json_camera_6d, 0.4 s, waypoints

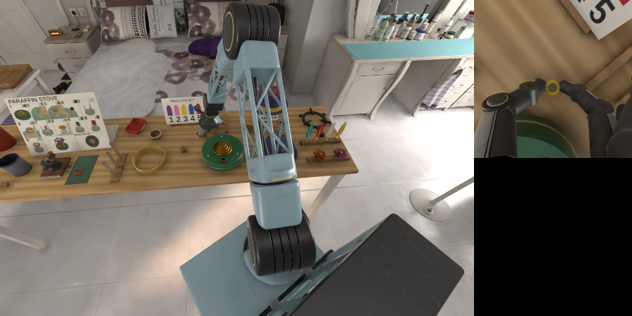R -177 -151 1169, -25 38 89, 62 -65 45, 19, tips 0 -23 176, 30 121 160, 0 19 178, -30 121 160. Base. Camera 871, 0 -61 -79
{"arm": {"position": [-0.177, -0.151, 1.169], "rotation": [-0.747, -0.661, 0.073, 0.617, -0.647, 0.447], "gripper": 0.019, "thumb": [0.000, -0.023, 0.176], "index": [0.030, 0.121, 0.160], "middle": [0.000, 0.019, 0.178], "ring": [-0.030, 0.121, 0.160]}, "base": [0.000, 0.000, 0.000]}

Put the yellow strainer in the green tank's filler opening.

{"arm": {"position": [-0.177, -0.173, 1.140], "rotation": [-0.747, -0.661, 0.074, 0.617, -0.647, 0.448], "gripper": 0.004, "thumb": [0.000, -0.011, 0.172], "index": [0.030, 0.108, 0.169], "middle": [0.000, 0.002, 0.171], "ring": [-0.030, 0.108, 0.169]}, "base": [0.000, 0.000, -0.001]}
